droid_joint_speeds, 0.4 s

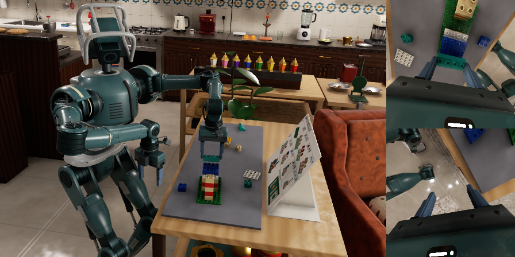R joints 95 42 -103 124 -92 80 -7, 354 -130 86, 1 0 -100, 100 0 1, 75. L joints 98 23 -97 85 -82 87 1, 501 80 144, -1 0 -100, -87 -49 0, 62. Torso joints 372. Base. Camera 1107 -1067 811, -48 79 -39, 85 53 3

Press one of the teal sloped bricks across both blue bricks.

[0.00, 0.00, 0.00, 0.00, 0.00, 0.00, 0.00, 0.32, -0.03, -0.01, -0.01, 0.01, -0.03, -0.03, -0.07, 0.52, 0.000, 0.000, 0.000, 0.000]
